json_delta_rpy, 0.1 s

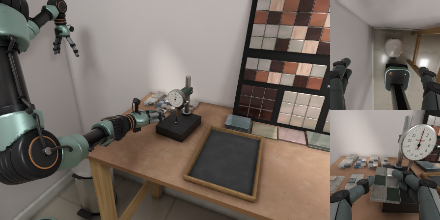R 475 -405 95, 96 -20 -19, -17 -97 15, 37, tips 0 -28 146, 12 21 145, -12 31 147. L 657 237 240, 0 0 -100, 0 -100 0, 126, tips 0 75 145, 12 -74 147, -12 -74 147. Camera -250 -782 544, 80 37 -47, 42 -91 0

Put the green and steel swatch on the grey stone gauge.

{"right": {"position": {"x": -4.0, "y": -12.6, "z": -2.3}, "rotation": {"roll": -0.2, "pitch": 1.3, "yaw": -1.5}, "grip": 0.18}}
